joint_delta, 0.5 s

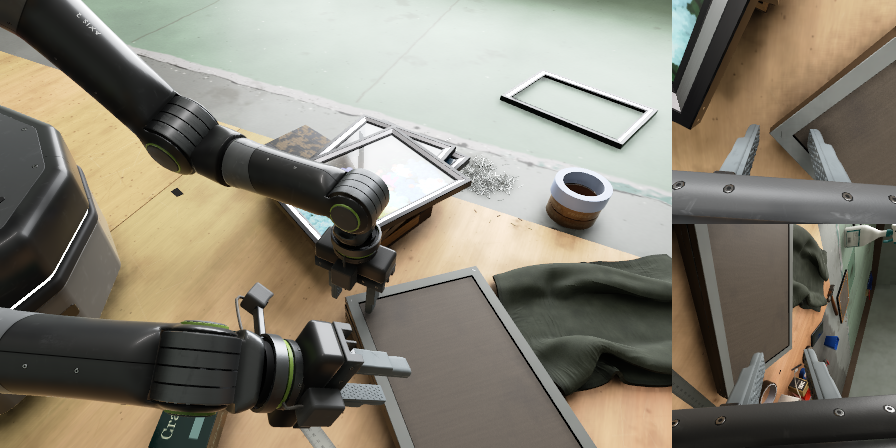R joints 45 -19 45 17 -35 52, 710 145 184, 63 56 -53, 33 43 84, 40. L joints 34 15 59 14 -92 -90, 591 309 61, 0 0 -100, 100 -1 0, 50. Torso joints 43. Camera 771 -75 647, -34 62 -70, 88 48 0

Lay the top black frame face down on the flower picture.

R501500499500500500500 L500500495501508498460
